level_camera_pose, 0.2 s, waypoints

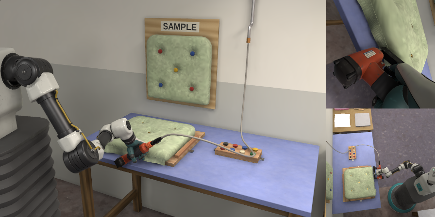R -119 729 1332, 32 91 -27, 19 22 96, 28, tips 25 40 90, 14 121 116, 6 45 83, -11 43 77, -25 44 60. Base. Camera 749, 0 32 95, 100 1 0
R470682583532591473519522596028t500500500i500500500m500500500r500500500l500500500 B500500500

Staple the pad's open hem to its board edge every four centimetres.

R471681586531591472525520595013t494507489i495509492m501496485r501497481l507490500
